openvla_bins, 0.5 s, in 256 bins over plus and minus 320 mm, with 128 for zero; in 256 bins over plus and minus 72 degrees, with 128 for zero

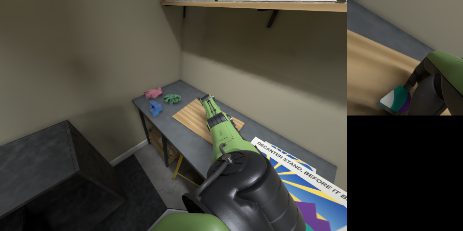R 303 -3 933, 0 71 70, 88 -33 33, 24, tips 15 20 124, 15 73 125, 6 44 71, -10 40 64. Base. Head -40 45. Camera 690, 0 -71 -71

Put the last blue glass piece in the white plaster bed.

128 122 122 126 130 127 22 128 129 128 128 127 128 128 128 126 128 128 126 128 128 128 128 128
